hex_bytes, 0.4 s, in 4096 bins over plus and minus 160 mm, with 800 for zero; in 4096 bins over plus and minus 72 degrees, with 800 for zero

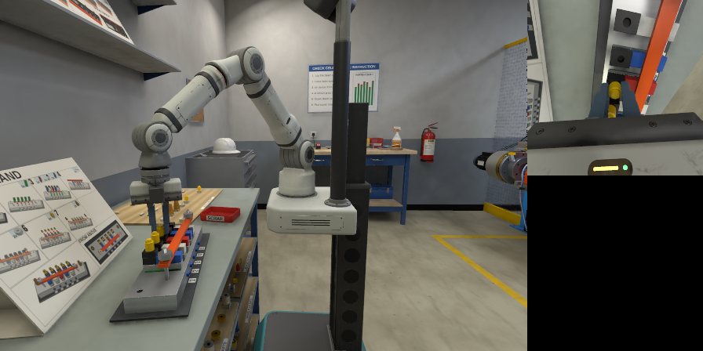R -258 246 648, 0 100 0, 94 0 34, 17. Base. Camera 347, 0 18 98, 100 2 0

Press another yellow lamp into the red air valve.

8008017F2800800800B65800800800
